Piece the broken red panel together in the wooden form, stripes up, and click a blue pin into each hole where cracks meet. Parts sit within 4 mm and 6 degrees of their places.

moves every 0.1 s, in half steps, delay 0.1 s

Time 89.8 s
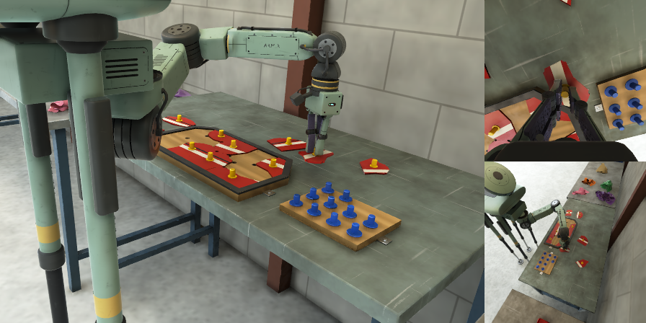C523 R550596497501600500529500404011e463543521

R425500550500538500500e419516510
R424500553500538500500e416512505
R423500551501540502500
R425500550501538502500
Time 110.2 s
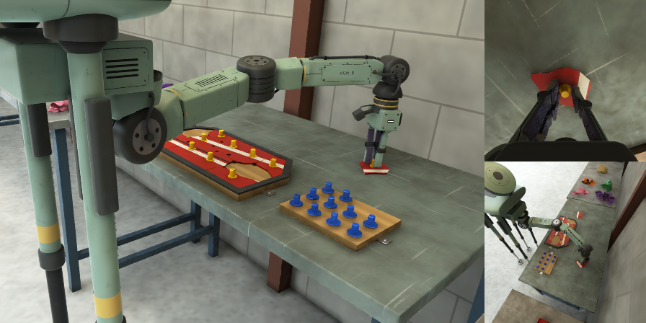C523 R599612519500600500516500401020e511556500

R500498500
hold
hold
hold
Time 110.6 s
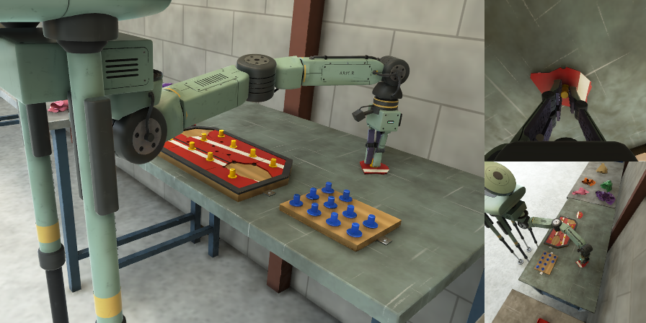C523 R599612519500600500516500401011e511556500

R498474501
R492446502
R471430509500506500500
R449434519500514500500
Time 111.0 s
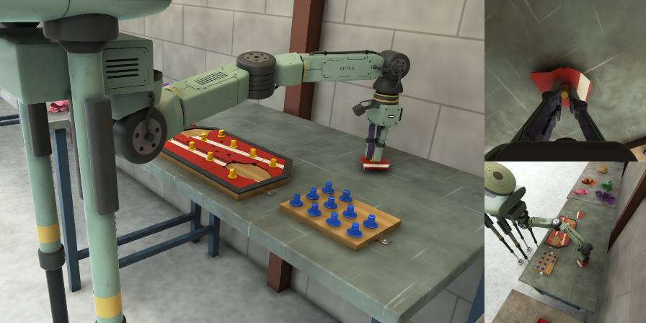C523 R598606519500600500516500401011e510554500

R424456528500516500500e422466554
R408482532498516501500e407474559
R399496536498516501500e400484559
R397500537498516501500e398490551
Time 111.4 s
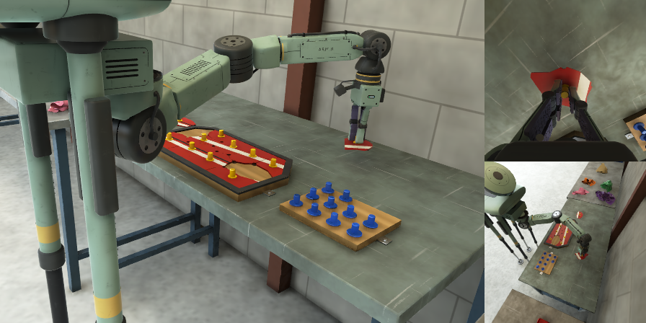C523 R584596525501600501505501400011e494546510

R396500536499518503500e399492541
R396500536499518503500e402494533
R396500536498516501500e402498528
R397500537498516501500e402498521
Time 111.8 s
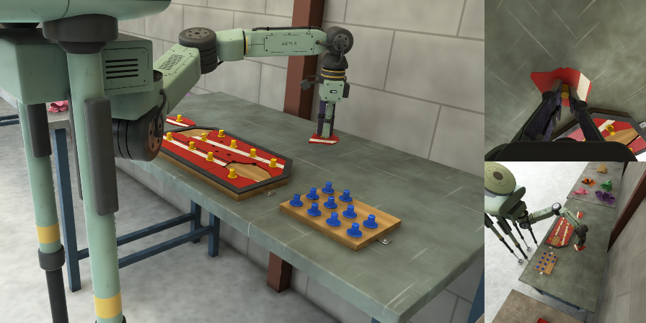C523 R562596532500600501492501400011e472544519

R397502537498518501500e406500515
R397502537499518503500e405502508
R396502536499516503500e406502503
R396500536498516501500e409504499
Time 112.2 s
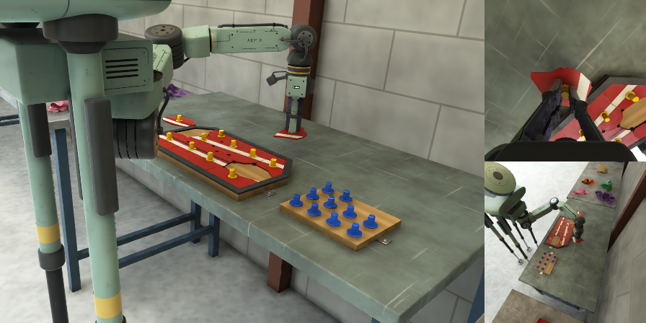C523 R540596540500600500480501402011e451544523

R401500535498516501500e413508495
R399500536500516500500e415506489
R398500535500516500500e417508486
R396500536499516503500e420510482
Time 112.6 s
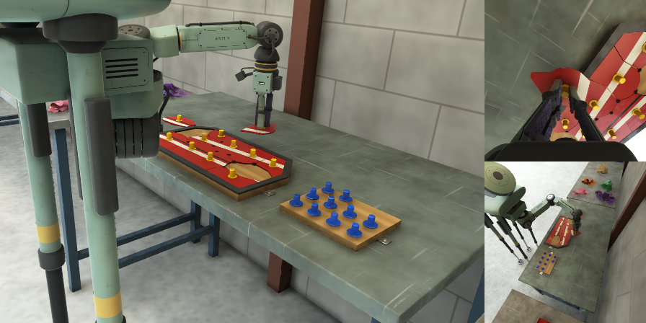C523 R518596547501600500468500405011e431545521

R399500536499516503500e425510479
R401500535500516500500e429510477
R399500536500516500500e431508474
R398502535500516500500
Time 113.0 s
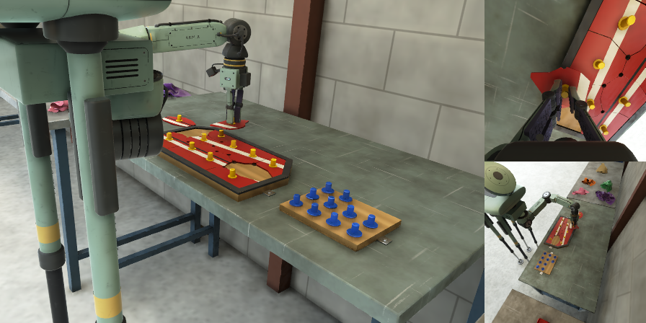C523 R496596555501600500457500410011e414548517

R406508533501516502500
R416518530501516502500
R439532522499512503500e466518484
R465540512498506501500e479516491
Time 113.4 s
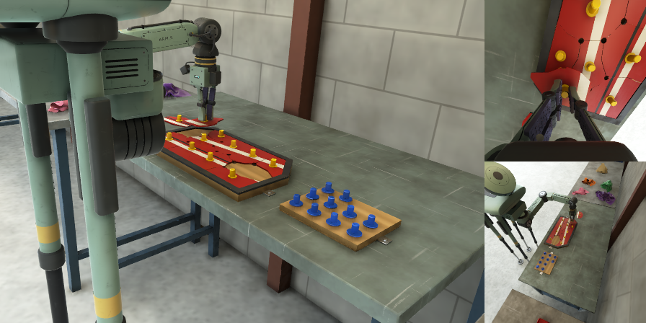C523 R475598562501600500446500416011e401552511

R487528505500502500500
hold
hold
hold
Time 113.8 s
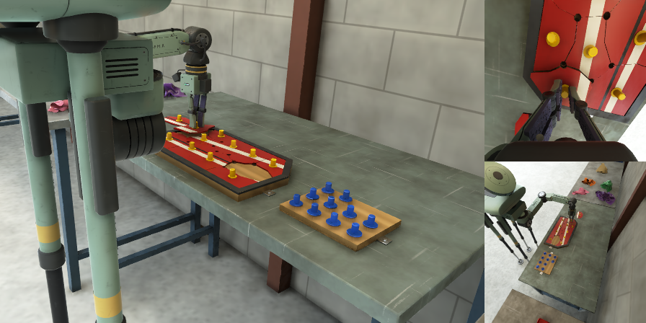C523 R471604563500600500444500417011e398554510

hold
R503502501
R503506501
R502508499
R500508500
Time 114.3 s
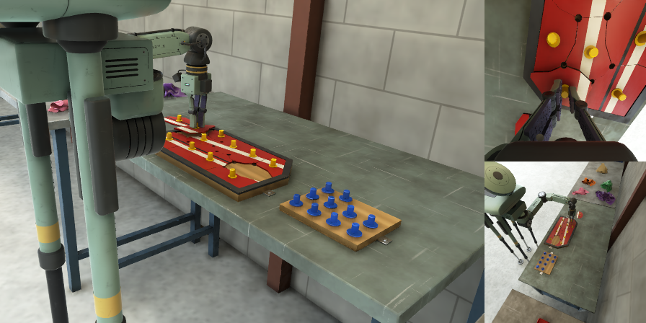C523 R471604563500600500444500417011e399555510

R500508500
R500510500
R500508500500498500500
R498506501
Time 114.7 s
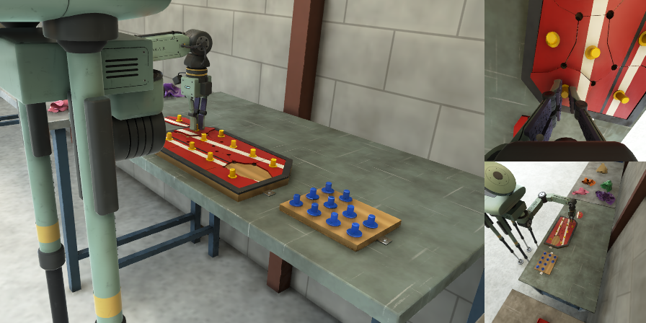C523 R471606563500600500444500417011e398556510

R498506501
hold
hold
R499504498499498503500
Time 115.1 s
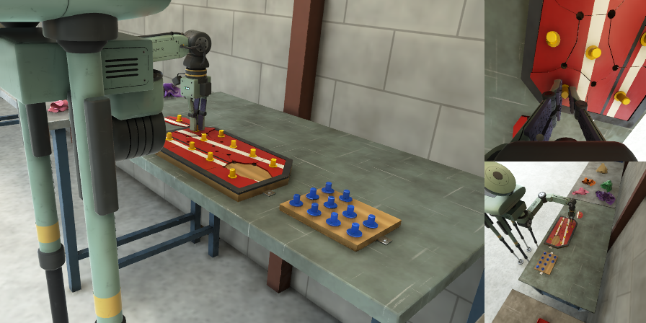C523 R471606563501600500444501417011e398556510

hold
R497504499
hold
hold
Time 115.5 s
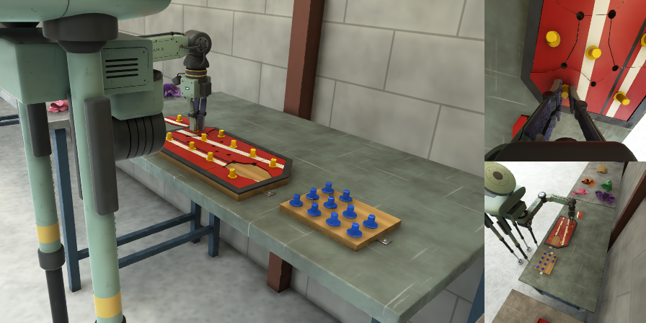C523 R471607563500600501445501416011e398556510

hold
hold
R500500500500498500512
hold
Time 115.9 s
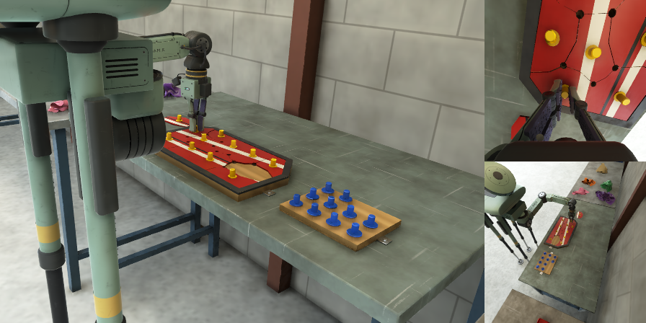C523 R471607563500600500445500416011e398556510

hold
hold
R500496500
R497474504
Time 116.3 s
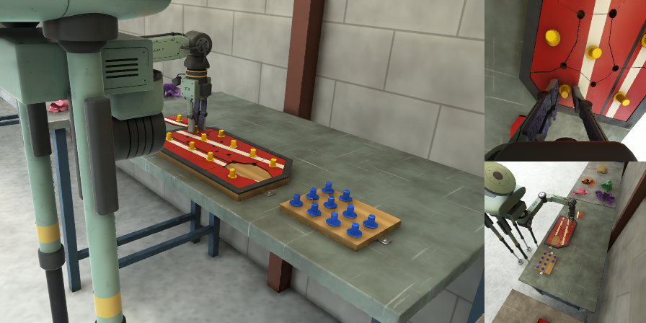C523 R471607563500600500446500416023e398556510

R495452512500500500511
R485454540e515474503
R475472568
R468488588500498500500
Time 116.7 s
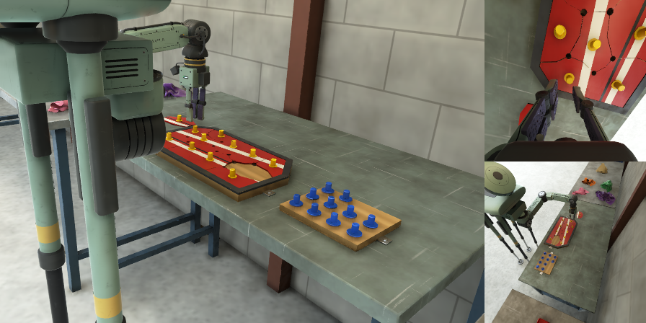C523 R468599569500600500446500416030e400552510

R463498595
R463500595e546500525
R463502595502498499500e554496528
R465508592
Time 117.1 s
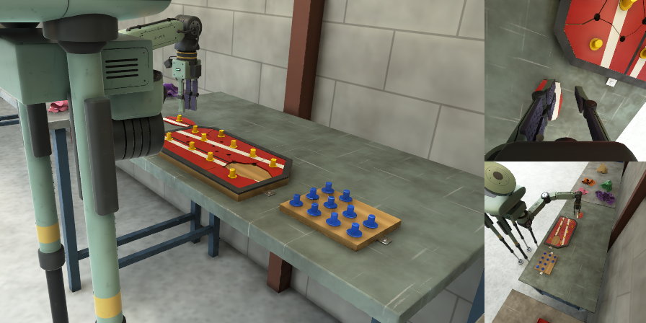C523 R461598589500600499447499415034e408553515

R468518583503498501500
R476530565
R485536540502498504500
R493526520
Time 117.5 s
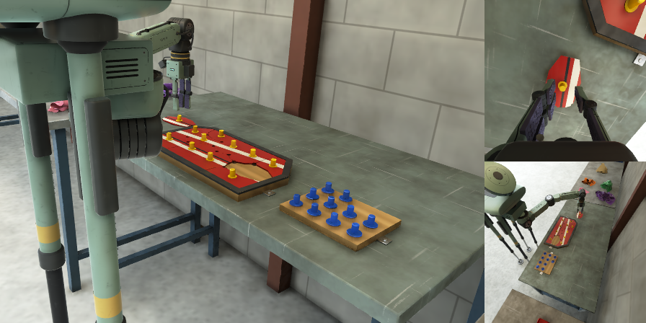C523 R454602604501600499448499415034e421555521

R498510505503500501500
hold
hold
R500522500500500500493
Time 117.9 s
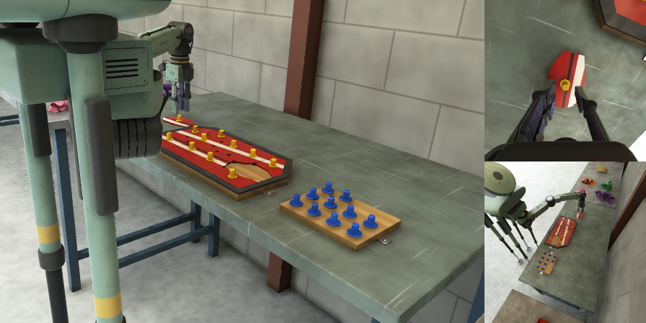C523 R454604606500600500448500414034e423557522

R498542501500500500489
R498540501
R500522500500500500472
hold
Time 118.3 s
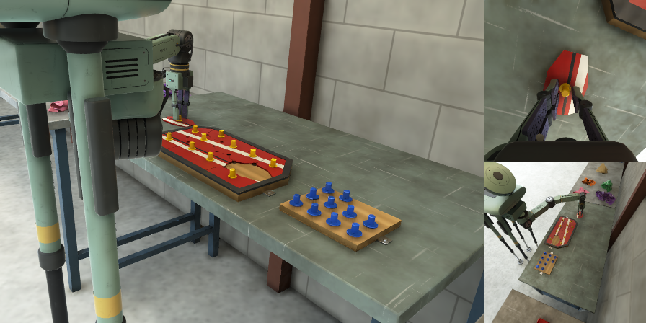C523 R454611606500600500448500414022e421560522

R500500500
hold
hold
hold
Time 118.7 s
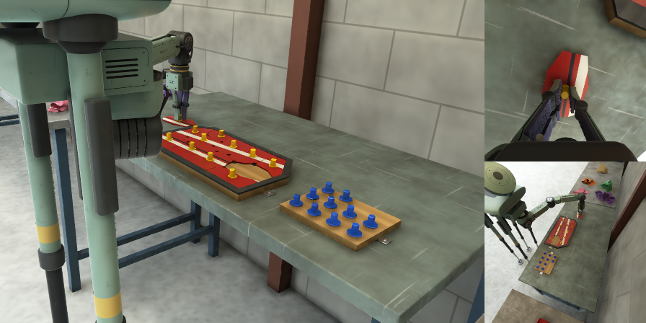C523 R454612606500600500448500414012e421561522

R501472497e500480496
R504446491e499468494
R513432473e488462491
R523434451500502500500
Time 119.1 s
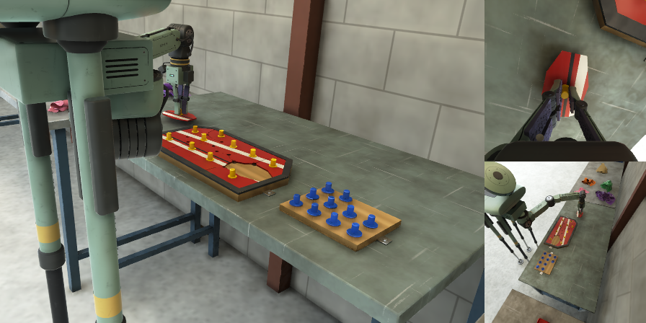C523 R454604604500600500449500414011e421557522

R533458427
R544482410499502498500e443488474
R549496401497502499500e447492474
R550498400497504499500e458492477
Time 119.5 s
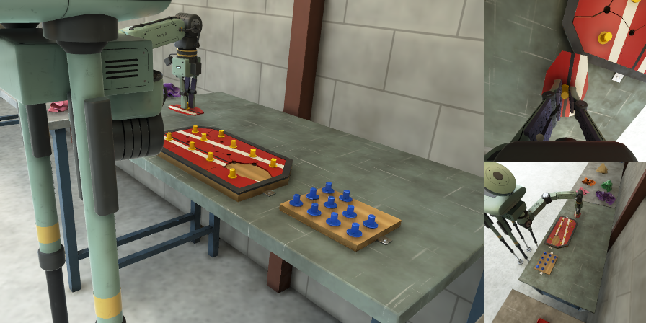C523 R462597588500600501447501415011e411552517

R549500398e464496481
R547502402497502499500e474498485
R549502401497504499500e480500488
R550502400e485496490
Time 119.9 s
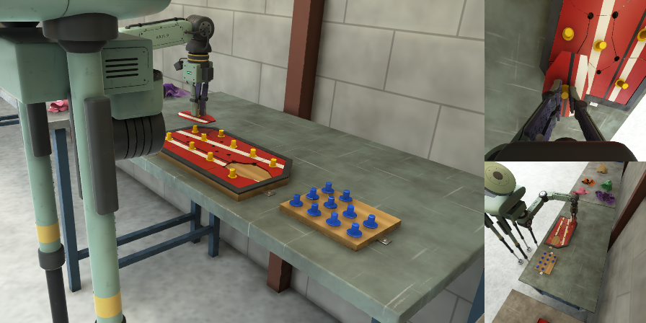C523 R473596567499600501445500416011e403550512

R550500400e492494493
R549500401497502499500e498492496
R549500401497504499500e502492499
R549500401499504498500e508492502
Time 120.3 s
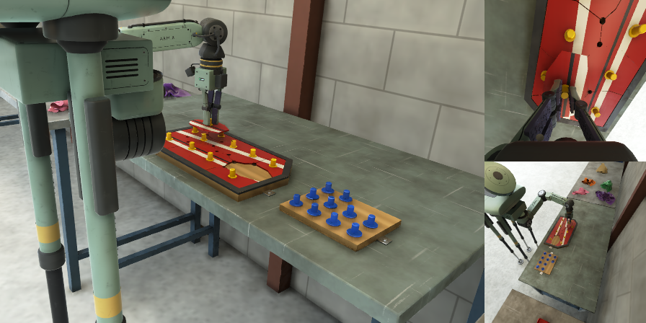C523 R483596546500600501444500417011e401549510

R550500400e516486505
R550500400497502499500e524486510
R550500400497504499500e532486512
R550500400e537484514
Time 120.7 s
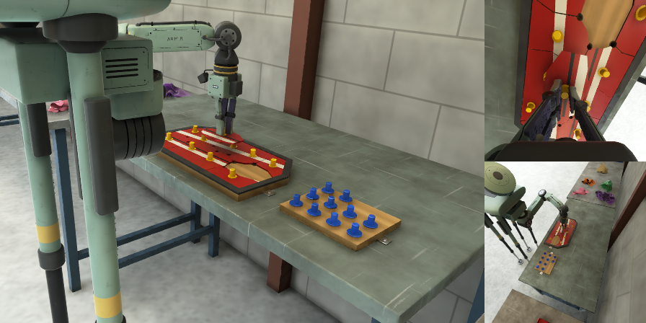C523 R494596524500600500442500418011e404546511

R550500403e544480515
R548500404499504498500e552478515
R547508406e554480516
R543516415497504499500e557486517
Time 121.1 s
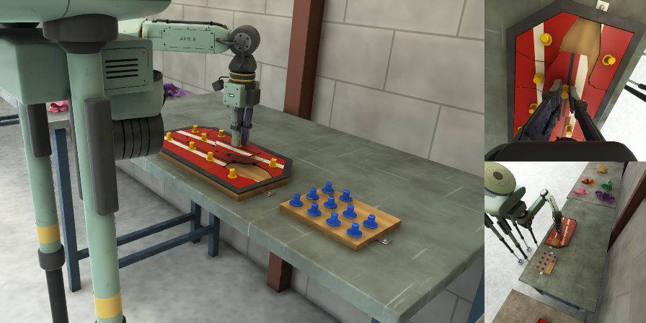C523 R504597504500600501440501420011e413541514

R530532438
R518540465
R509528486499500498500
hold
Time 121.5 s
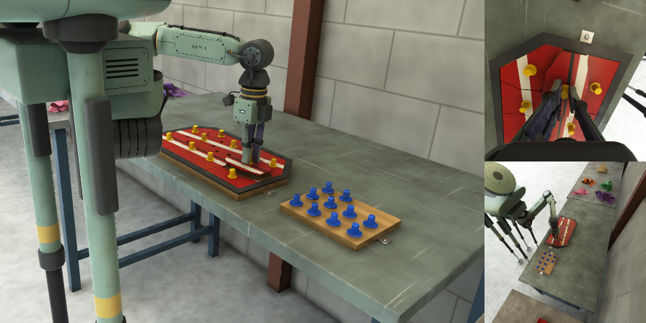C523 R510604492500600500439500421011e423540518

R500500500
hold
hold
R500504500500502500500
R500508500500504500500
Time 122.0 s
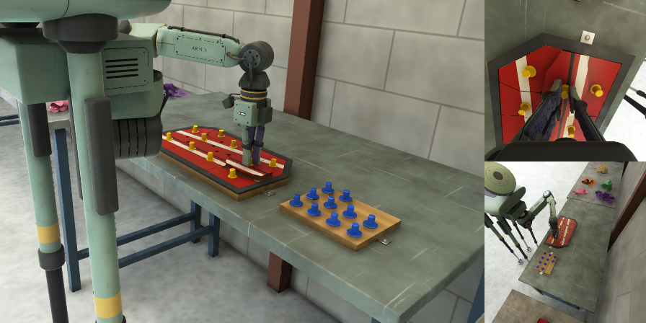C523 R510604492500600500439500421011e423541518

R500508500
R500506500
R500508500
R500510500
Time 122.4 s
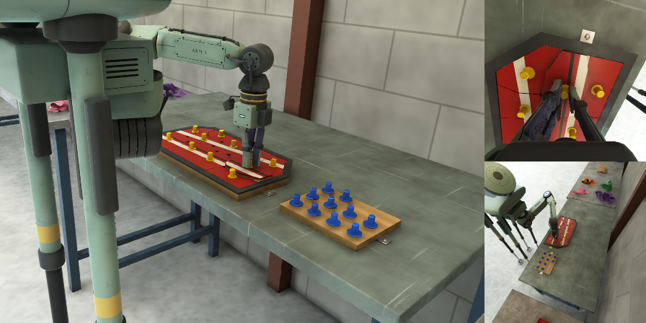C523 R510605492500600500438500422011e423542518

R500508500
R502506499
hold
R500500500
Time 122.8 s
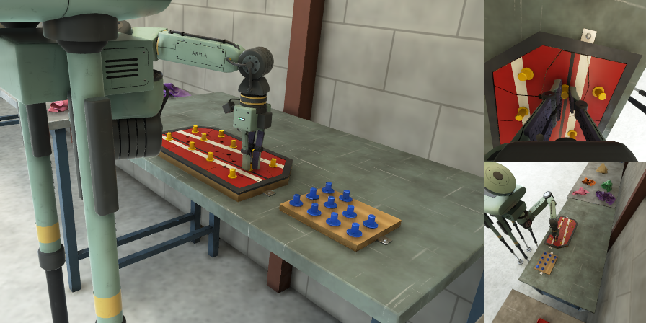C523 R510607492500600500438500422011e424543519

hold
hold
hold
R500500500500498500500
R500500500500496500500
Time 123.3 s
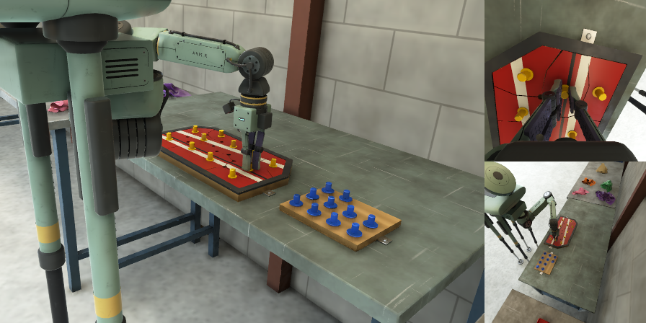C523 R510607492500600500438500422011e423543519

hold
R500500500500498500500
hold
hold
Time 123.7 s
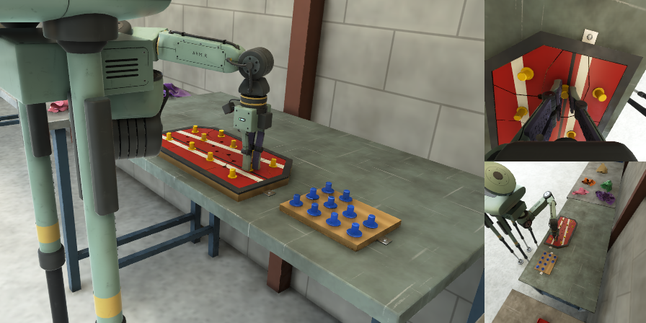C523 R510607492500600500440500420011e423543519

R500500500500500500512
hold
hold
hold
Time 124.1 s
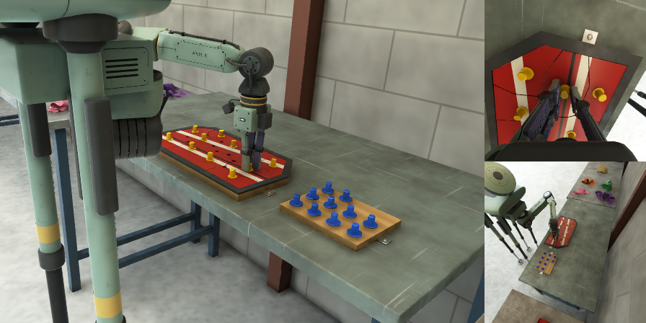C523 R510607492500600500440500420021e423543519

hold
hold
R502486499
R503460496
R513450477500502500509
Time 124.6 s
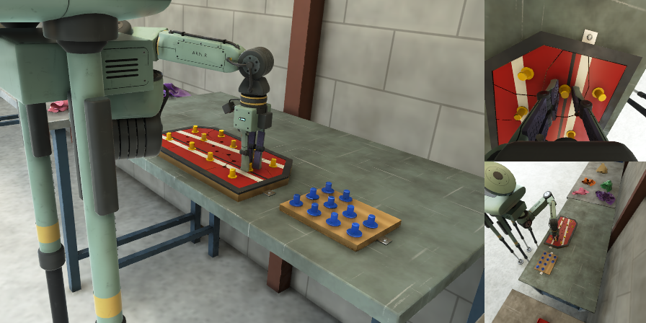C523 R510606492500600500440500420023e424542519

R529460448e552488508
R541480425501502502500e585510522
R549492414500504500500
R552498408
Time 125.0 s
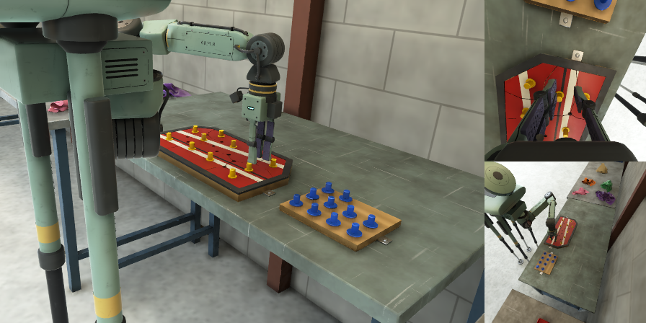C523 R516598482500600500439500421032e434541520

R552500406500504500500e617508505
R551502409
R547504415497504499500
R540508426
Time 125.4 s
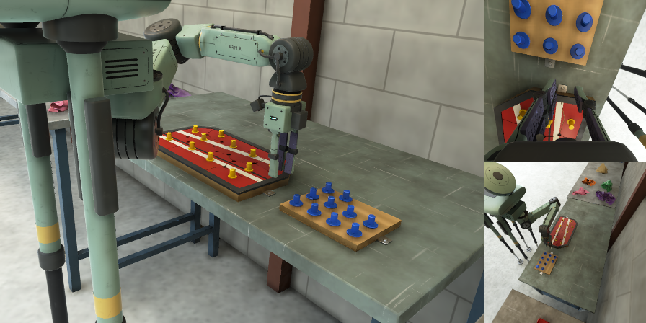C523 R527598463500600501437500423032e458541521

R532516442499504498500e577522488
R520516466e554534496
R509508486e524520498
hold
